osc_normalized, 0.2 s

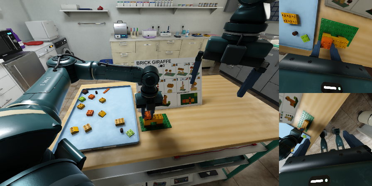R 444 6 315, 0 0 -100, 0 -100 0, 110. L 423 207 91, 1 1 -100, 66 -75 0, 30. Base. Camera 103 47 483, 68 43 -59, 54 -84 0

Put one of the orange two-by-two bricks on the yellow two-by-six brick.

[0.000, 0.000, 0.000, 0.000, 0.000, 0.000, -1.00, 0.001, 0.001, -0.015, 0.000, 0.000, 0.000, 0.99, 0.000, 0.000, 0.000]
